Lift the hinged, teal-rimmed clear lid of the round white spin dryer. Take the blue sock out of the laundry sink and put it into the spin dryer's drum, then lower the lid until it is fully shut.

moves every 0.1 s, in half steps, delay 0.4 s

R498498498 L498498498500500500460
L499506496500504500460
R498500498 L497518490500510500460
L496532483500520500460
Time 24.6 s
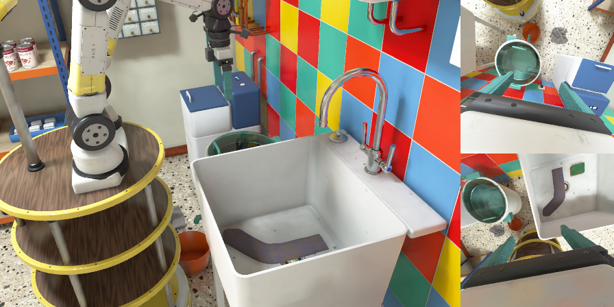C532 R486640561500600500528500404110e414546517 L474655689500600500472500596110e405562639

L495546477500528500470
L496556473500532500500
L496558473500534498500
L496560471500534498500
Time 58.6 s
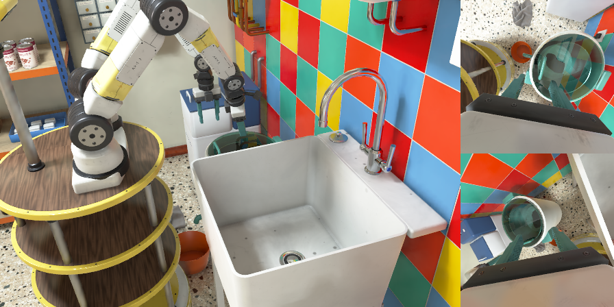C532 R500694601511591541505541409069e452566531 L465713653500600500596500528059e415572647

hold
hold
hold
hold
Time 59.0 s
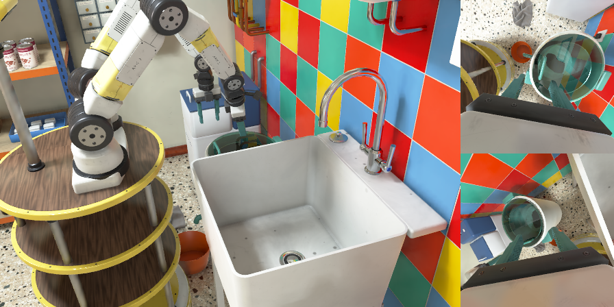C532 R500694601511591541505541409069e452566531 L465713653500600500596500528059e415572647

hold
hold
hold
hold
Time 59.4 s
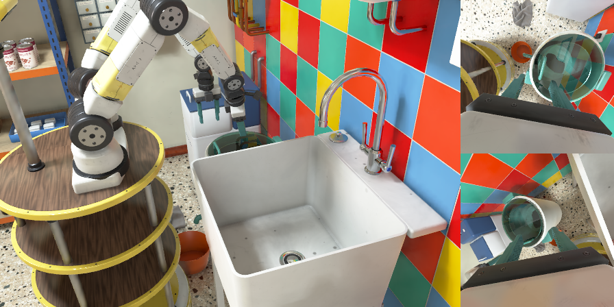C532 R500694601511591541505541409069e452566531 L465713653500600500596500528059e415572647

done
